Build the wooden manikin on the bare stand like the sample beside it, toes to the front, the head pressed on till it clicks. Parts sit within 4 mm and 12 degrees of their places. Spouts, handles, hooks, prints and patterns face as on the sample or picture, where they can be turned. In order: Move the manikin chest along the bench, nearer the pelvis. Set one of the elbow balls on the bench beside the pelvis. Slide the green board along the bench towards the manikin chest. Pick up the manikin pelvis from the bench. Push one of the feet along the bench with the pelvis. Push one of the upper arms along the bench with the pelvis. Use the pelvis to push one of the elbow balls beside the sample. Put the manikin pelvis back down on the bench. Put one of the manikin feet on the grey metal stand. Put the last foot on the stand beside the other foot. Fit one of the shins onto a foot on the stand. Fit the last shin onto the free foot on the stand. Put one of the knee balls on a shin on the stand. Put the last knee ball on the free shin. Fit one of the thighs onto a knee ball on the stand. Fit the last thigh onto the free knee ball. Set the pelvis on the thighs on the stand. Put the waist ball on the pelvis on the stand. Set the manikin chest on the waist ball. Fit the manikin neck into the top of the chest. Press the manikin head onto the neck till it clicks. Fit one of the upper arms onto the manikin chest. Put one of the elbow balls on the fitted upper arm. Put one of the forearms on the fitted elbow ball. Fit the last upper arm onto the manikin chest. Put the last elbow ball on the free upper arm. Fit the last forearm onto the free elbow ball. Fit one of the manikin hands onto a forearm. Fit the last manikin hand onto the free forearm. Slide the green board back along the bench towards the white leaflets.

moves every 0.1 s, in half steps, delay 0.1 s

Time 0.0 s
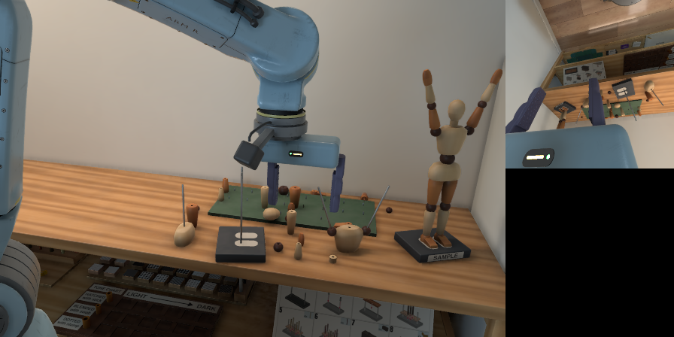C520 R507562382500600500403500523072e433486366

hold
R504500509
R508502525
R515504548498496501500
R521502567496490502500
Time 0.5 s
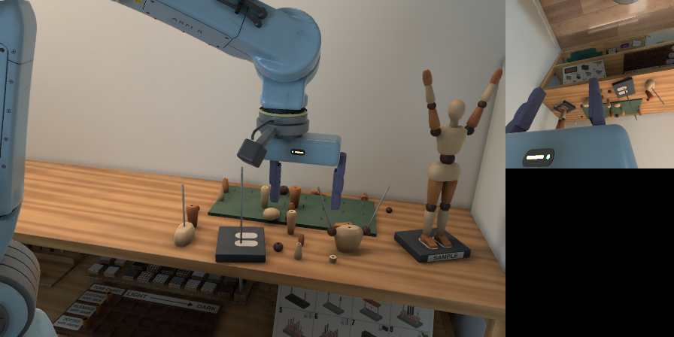C520 R509562386500600500403500523072e434486367

R527504586492480501500
R532506599487470501500
R534506603483460501500
R534506598480452499500
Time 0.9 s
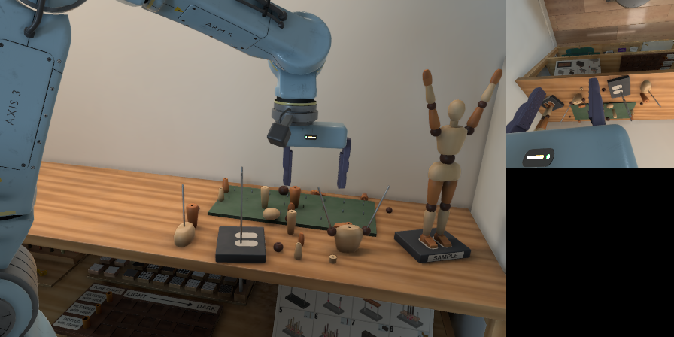C520 R515563405499600492400500505072e443489374

R535506596478448498500
R535508596476446495500
R535508596479444491500
R534508594481444491500
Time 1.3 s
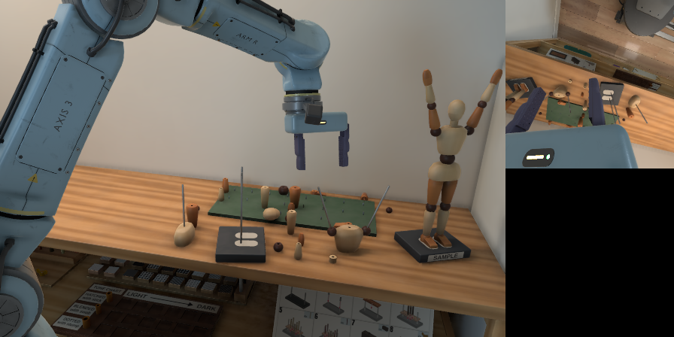C520 R523564426508597477406500466072e455496389

R535508596480444489500
R536510598479444485500
R537508595482444483500
R538510597486444482500
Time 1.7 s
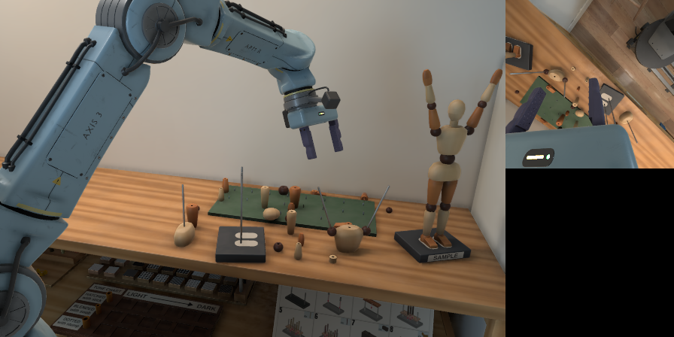C520 R530566447528591470428499430072e460505403

R539512599487446479500
R537514601489444479500
R537516601491442478500
R539516599493444477500
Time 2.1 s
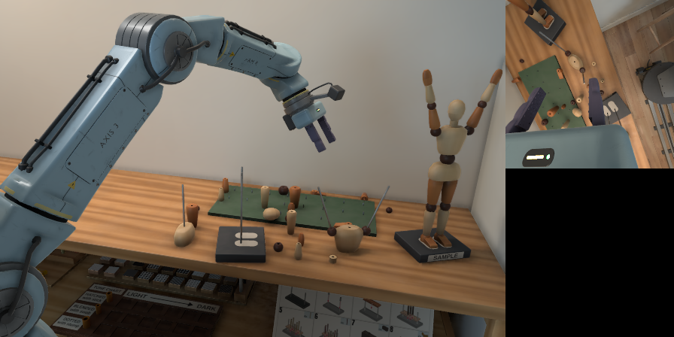C520 R539569468552583479463500407072e463514415

R537520601496444476500
R537524601499444477500
R536528602502446478500e524542522
R534538603503448477500e530550525
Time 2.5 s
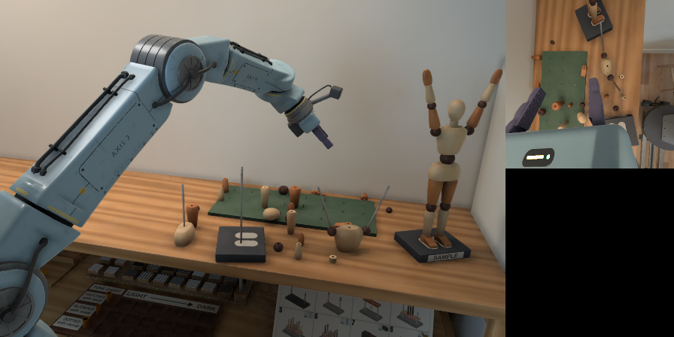C520 R546573490569572502503500400072e465522423

R531550595503456481500
R528560584504468488500
R521564561505478491500
R513562536504488494500
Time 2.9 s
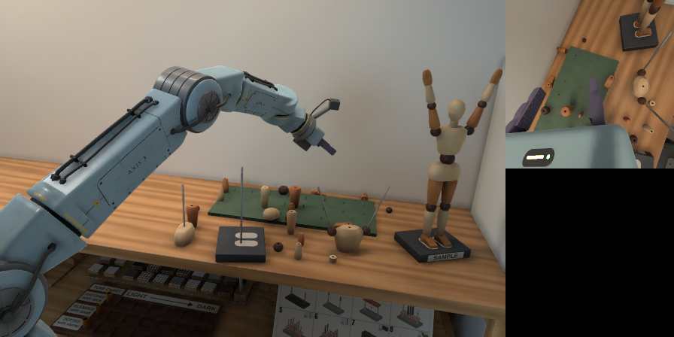C520 R552585510574563524531499405072e471536430

R506546515
R505536507500498500500
R503522501
R500514500
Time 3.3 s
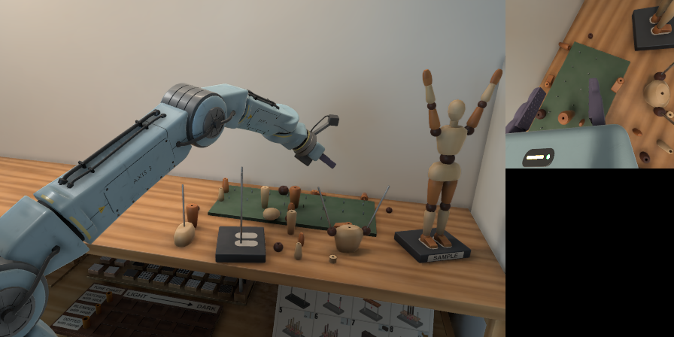C520 R554594514574562527535500406072e473544434

R499508498
R499504498
hold
hold
R501500497500500500482
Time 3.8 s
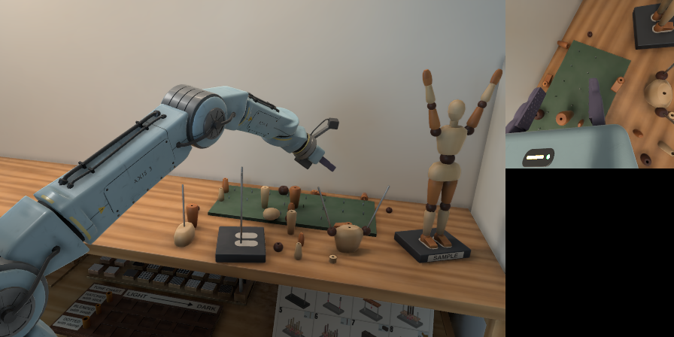C520 R554596513574562527535500406072e473544434

R503502486501500502500
R507504471500502504500
R512508450495506515500
R514512434491508525500
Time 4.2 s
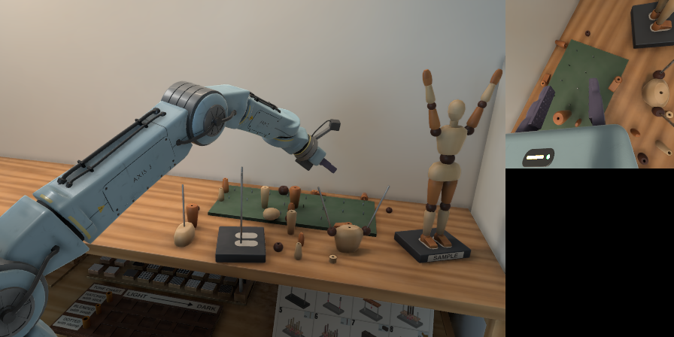C520 R554596510573563527534500406054e474542432

R516516418489512537500
R514520412487516547500
R513524406486518555500
R512530404487518557500
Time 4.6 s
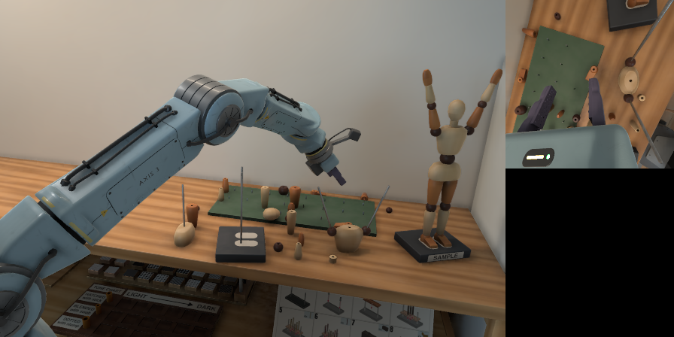C520 R557599494556581515526500403054e482540422

R510534409490518554500
R507538422491516547500
R506542441494510533500
R504542464499506518500
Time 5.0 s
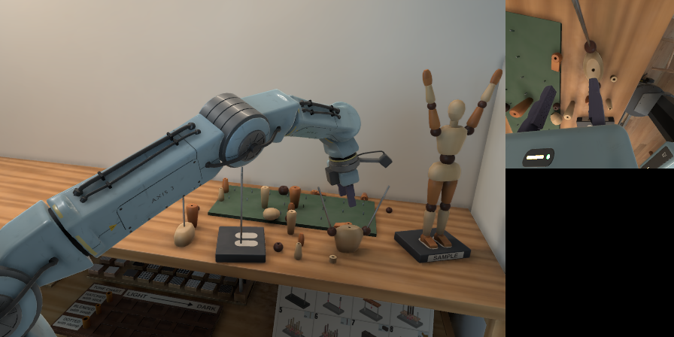C520 R559606475522597503514500401054e492547415

R501536482499504509500
R501528493
R500518500
R500510500
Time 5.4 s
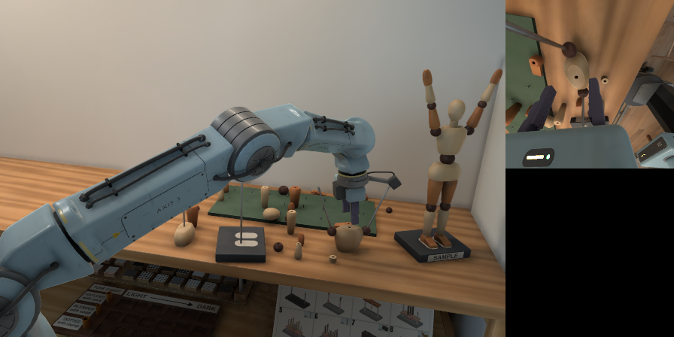C520 R560614470514599502511500401054e496551413

hold
hold
hold
R500512500
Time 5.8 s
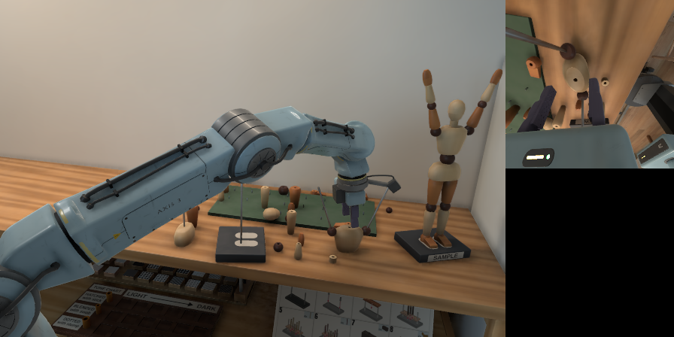C520 R560615470514599502511500401054e496552413

R500526500
R500538500
R500544500
R498538501
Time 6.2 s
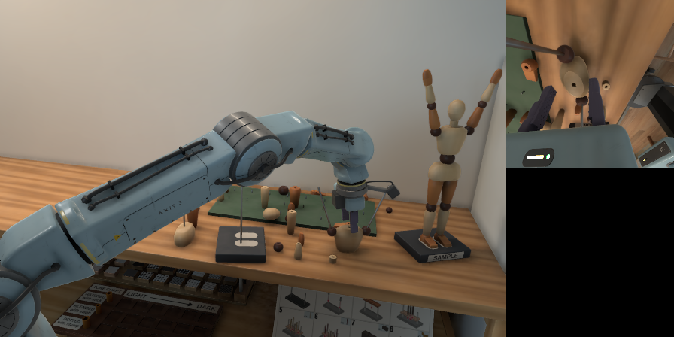C520 R560620470514599502511500401054e497553413

R499526503
R500512504
R500508504
hold
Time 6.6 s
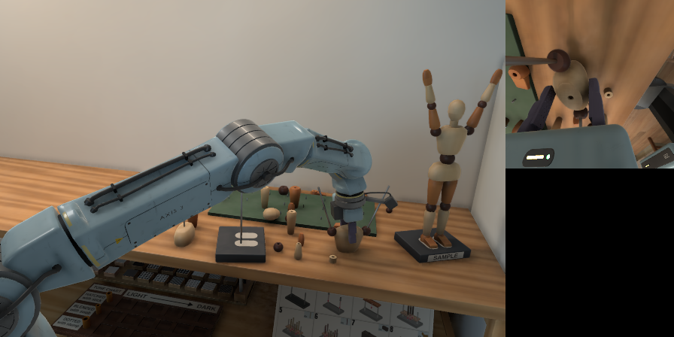C520 R560626470514599502511500401054e497556414

hold
R501500502
hold
hold
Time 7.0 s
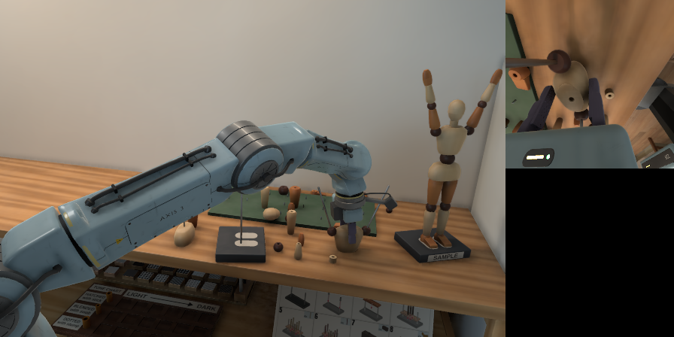C520 R560626471514599502511500401054e497557414

R500500500500502500484
hold
hold
hold
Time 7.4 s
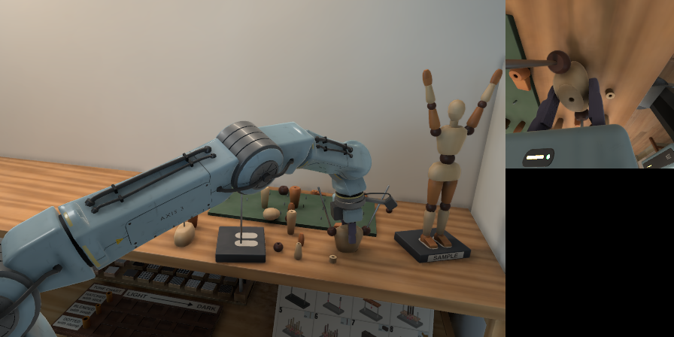C520 R560626471514599502510500400043e497557414

hold
R500500500500500500492
R500498500
R498482501
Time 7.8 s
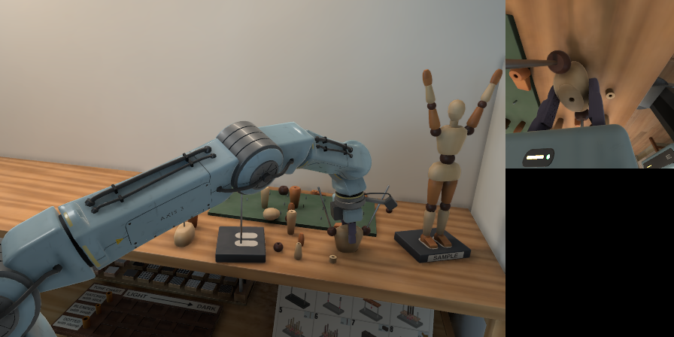C520 R560626471514599502510500400043e497557414

R496464502
R485440511502502499500
R469426519500504500500
R444422532500512500500e469444509
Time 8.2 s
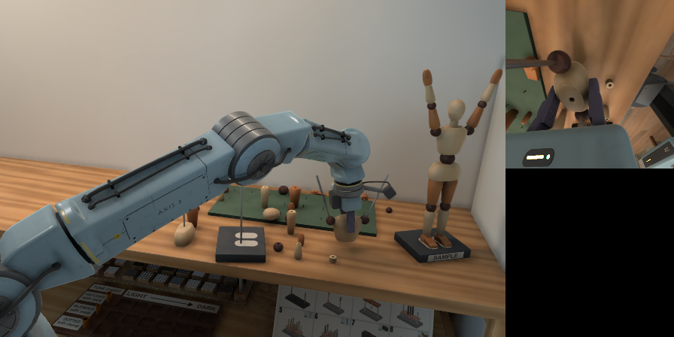C520 R558617472514599502509501400042e496553414

R426432541500518500500
R412444545500524500500
R402452547500532500500
R398462542500536500500
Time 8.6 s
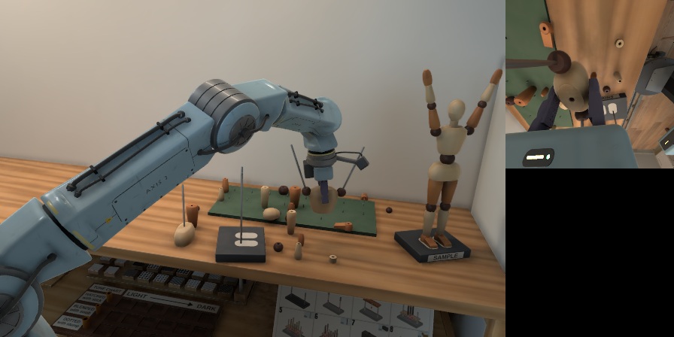C520 R541603481514599499494500400042e487540417

R396470541500540500500
R393476535500540500500
R391478534501542502500
R389482531500542500500
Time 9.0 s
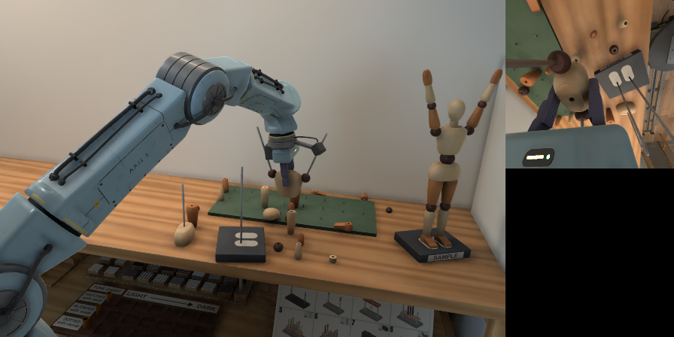C520 R518597489513599495465500406042e474530422

R388486527500542500500
R386490523500540500500e448470511
R385490519500540500500
R383494516500542500500
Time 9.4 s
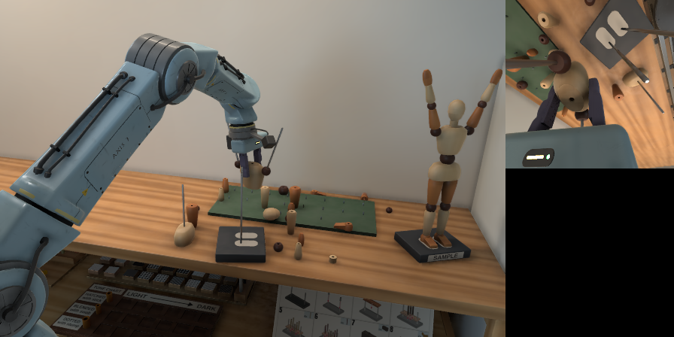C520 R493595495511599491438500422042e462523426

R384496513500542500500
R385498511500542500500
R384502507500542500500
R384506502500540500500
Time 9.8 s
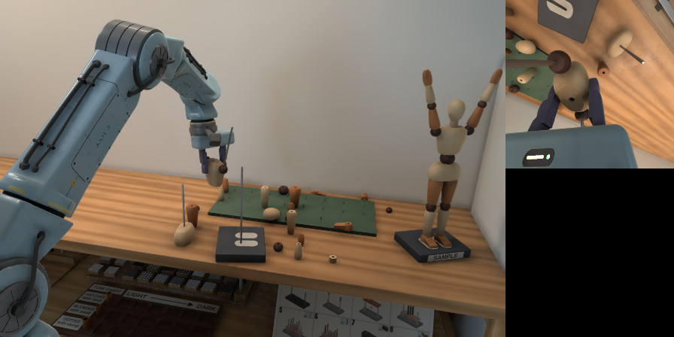C520 R468594497508599488417500445042e449518428

R383510499501540502500
R386514495503540501500
R383520490500540500500
R386526486500536500500
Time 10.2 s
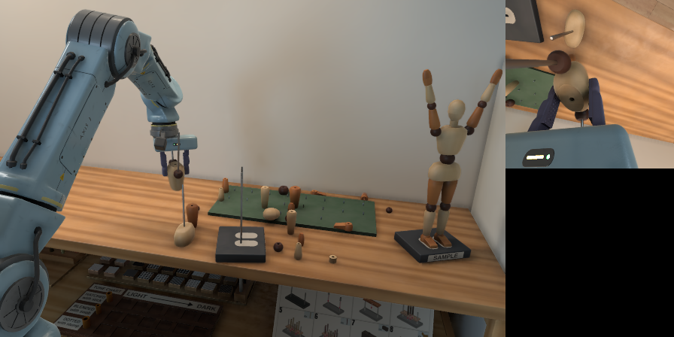C520 R443597496504599487404500473042e438514429

R393534486500532500500
R399548481500526500500
R414560481500518500500
R439564484500510500500
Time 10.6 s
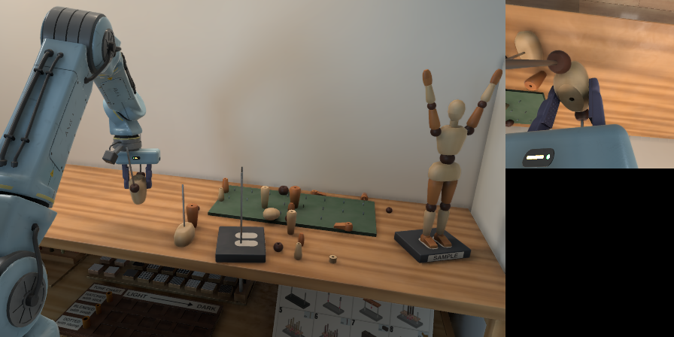C520 R420606493501599486400500494042e427513431

R466560490500504500500
R485546495500502500500
R495532498
R500518500
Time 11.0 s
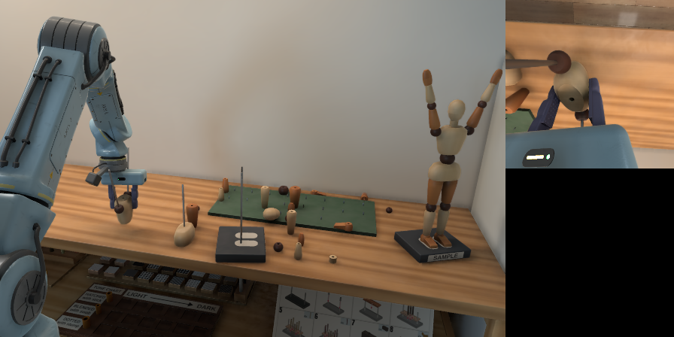C520 R413618491500599486400500498042e423517435

R502510499
R500504500
R500500500
hold
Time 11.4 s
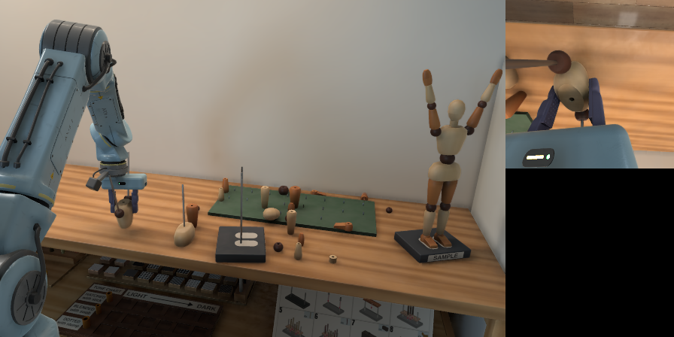C520 R413620491500599486400500498042e423518436

hold
R500510500
R500520500
R502524499
R502520499
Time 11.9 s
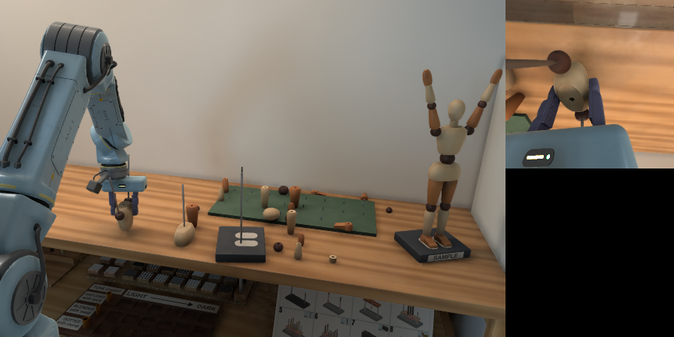C520 R413623491500599486400500498042e423519437

R500516500
R499508498499500498500
R499502498
R500500500
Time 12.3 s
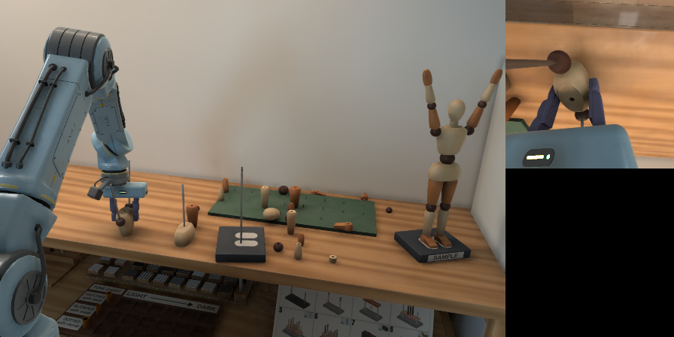C520 R413626491501599486400500498042e423521439

hold
hold
R500500500500500500510
R500500500500500500509
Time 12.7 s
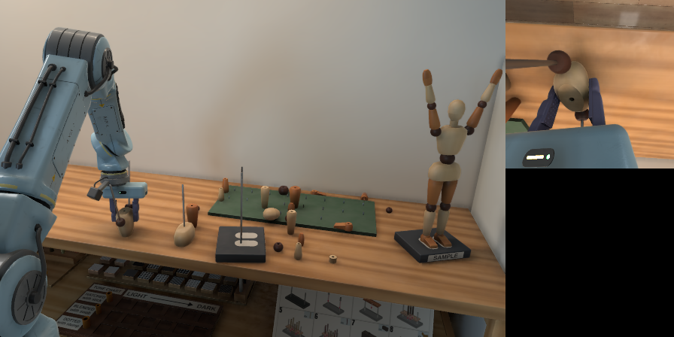C520 R413626491501599486400501498042e422521439

hold
hold
hold
R497498499
R496494500
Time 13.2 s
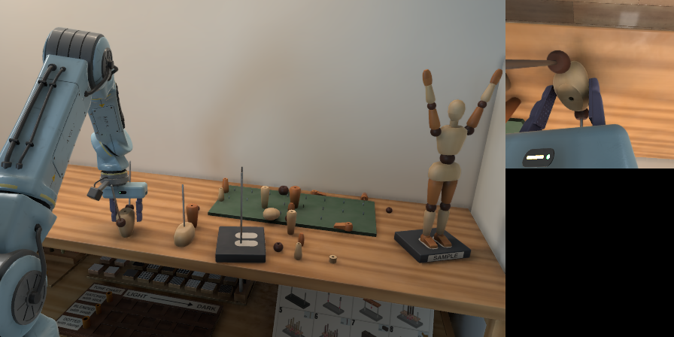C520 R413626491501599486400501498051e422521439

R496484500
R498472501
R503448503
R508428508
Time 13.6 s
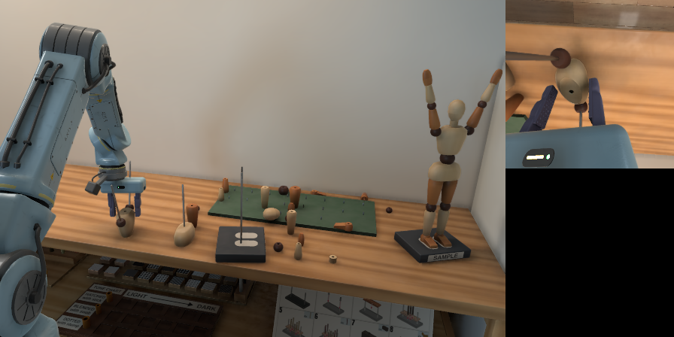C520 R413622491501599486400501498051e422519438

R521422519e516478476
R535434531
R555456544
R562476550498496501500
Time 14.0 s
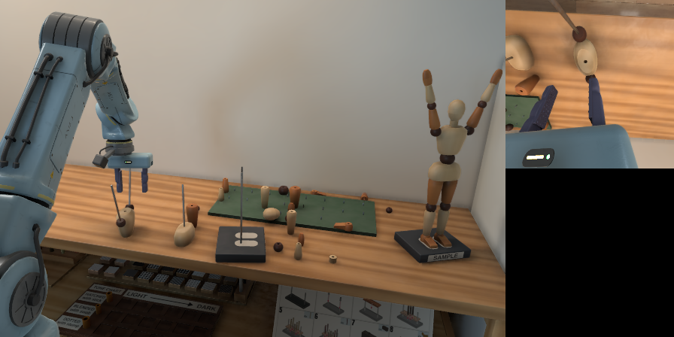C520 R418606496501599486400501498051e425515433

R564496551494482500500
R560506545491468499500
R555512538488456496500
R551514535485450495500
